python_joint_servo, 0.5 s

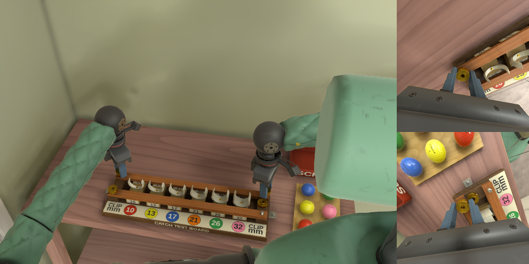R joints 81 31 -103 114 -104 80 -153, 621 -17 75, -4 -5 -100, -85 52 1, 28. L joints 30 48 -30 101 56 -102 149, 742 425 68, 0 0 -100, -86 -50 0, 28. Torso joints 811. Base. Camera -149 223 1022, 74 -4 -67, -6 -100 -1
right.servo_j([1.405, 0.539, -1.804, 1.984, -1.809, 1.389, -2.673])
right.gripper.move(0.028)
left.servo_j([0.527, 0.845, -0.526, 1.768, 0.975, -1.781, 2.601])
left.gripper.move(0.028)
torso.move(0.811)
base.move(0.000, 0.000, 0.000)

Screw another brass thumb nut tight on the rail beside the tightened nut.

right.servo_j([1.405, 0.539, -1.805, 1.983, -1.809, 1.389, -2.674])
right.gripper.move(0.043)
left.servo_j([0.527, 0.846, -0.526, 1.768, 0.977, -1.784, 2.602])
left.gripper.move(0.020)
